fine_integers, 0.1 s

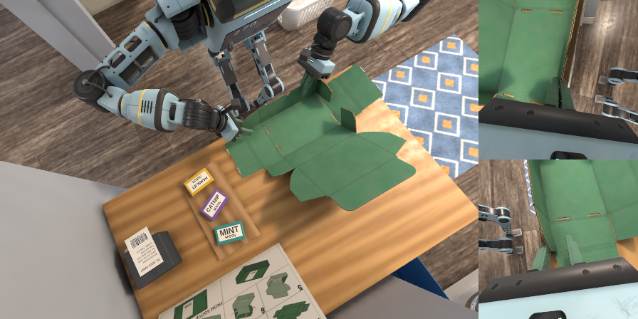R 432 -230 891, 18 61 -77, 97 0 23, 30. L 411 8 896, 26 -46 -85, -96 0 -29, 3. Base. Camera 704 -348 1581, -26 6 -96, 49 87 -8
43173,-23006,89062,-18391,-19880,-8717,2973,41081,808,89590,19737,-21233,8040,257,0,0,0

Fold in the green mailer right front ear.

45955,-22463,89853,-18541,-19828,-8293,2962,41104,831,89491,19735,-21198,8006,0,7,2,0
